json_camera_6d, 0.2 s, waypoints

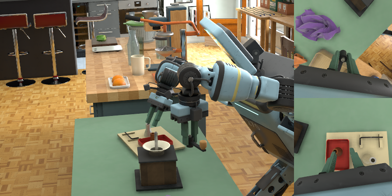R 20 105 2129, -38 93 1, -55 -23 80, 40. L 134 131 1536, 3 95 30, 86 -18 47, 22. Base. Camera 1626, -4 -95 -30
{"right": {"position": [0.020, 0.105, 2.129], "rotation": [-0.743, -0.300, -0.598, -0.551, -0.231, 0.802], "gripper": 0.040}, "left": {"position": [0.134, 0.131, 1.536], "rotation": [-0.503, -0.243, 0.829, 0.863, -0.180, 0.471], "gripper": 0.022}, "base": [0.000, 0.000, 0.000]}

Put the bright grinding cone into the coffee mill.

{"right": {"position": [0.012, 0.084, 2.185], "rotation": [-0.743, -0.300, -0.598, -0.552, -0.230, 0.802], "gripper": 0.040}, "left": {"position": [0.134, 0.130, 1.536], "rotation": [-0.503, -0.241, 0.830, 0.863, -0.180, 0.471], "gripper": 0.000}, "base": [0.000, 0.000, 0.000]}
